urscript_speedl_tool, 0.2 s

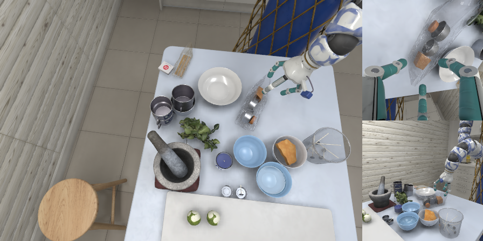R 320 645 371, -30 95 2, -86 -28 43, 74, tips 0 -45 146, 39 23 146, -39 22 146. Camera 761, -2 94 35, 100 2 0

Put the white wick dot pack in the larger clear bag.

speedl(in_tool([0.004, 0.006, -0.015, 0.00, 0.00, 0.00]), a=5)
rq_move(122)
set_thumb([0.000, 0.000, 0.000])
set_index([0.000, 0.000, 0.000])
set_middle([0.000, 0.000, 0.000])
